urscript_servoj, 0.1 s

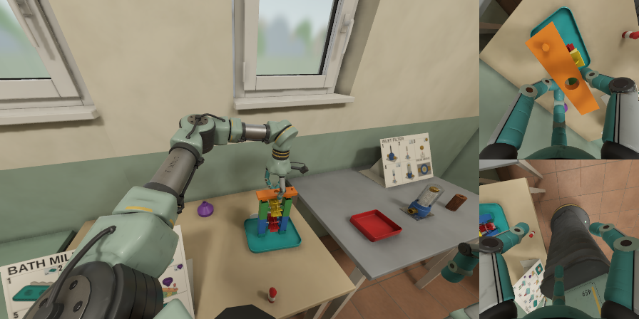R joints 115 35 -78 124 -102 123 33, 345 -126 409, 2 0 -100, -95 -31 -2, 104, tips 0 -60 147, 52 30 146, -52 30 147. L joints 107 38 -112 79 -105 99 -124, 573 278 257, -1 0 -100, -66 -75 1, 23, tips 0 45 146, 5 -4 146, -6 -3 145. Torso joints 406. Base. Head 41 30. Camera 95 60 686, 66 56 -50, 65 -76 0
servoj([1.9987, 0.6073, -1.3652, 2.1583, -1.7848, 2.1412, 0.5743]) # right
rq_move(69) # right
set_thumb([0.000, -0.060, 0.147]) # right
set_index([0.052, 0.030, 0.146]) # right
set_middle([-0.052, 0.030, 0.147]) # right
servoj([1.8662, 0.6711, -1.9524, 1.3834, -1.8257, 1.7232, -2.1727]) # left
rq_move(214) # left
set_thumb([0.000, 0.045, 0.146]) # left
set_index([0.005, -0.004, 0.146]) # left
set_middle([-0.006, -0.003, 0.145]) # left
set_torso([0.406])
set_base([0.000, 0.000, 0.0000])
set_head([0.7079, 0.5184])

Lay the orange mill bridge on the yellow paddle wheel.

servoj([1.8460, 0.6662, -1.9504, 1.3635, -1.8147, 1.7160, -2.2016]) # left
rq_move(220) # left
set_thumb([0.000, 0.028, 0.143]) # left
set_index([-0.012, 0.007, 0.133]) # left
set_middle([0.011, 0.007, 0.134]) # left
set_base([0.000, 0.000, 0.0003])
